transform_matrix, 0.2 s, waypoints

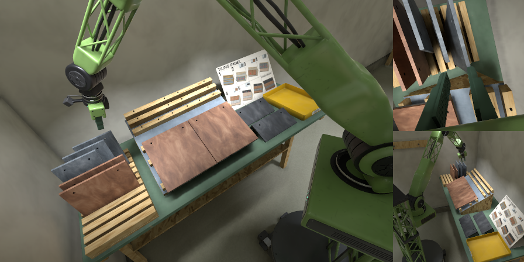R 949 286 289, 34 11 -93, 85 -47 25, 29. Camera 248 541 712, 48 -59 -65, -84 -52 -15
matrix: 0.410 0.846 0.340 0.949 0.877 -0.468 0.108 0.286 0.251 0.254 -0.934 0.289; gripper: 0.029

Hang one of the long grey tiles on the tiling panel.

matrix: 0.438 0.875 0.206 0.974 0.886 -0.459 0.065 0.301 0.151 0.154 -0.976 0.278
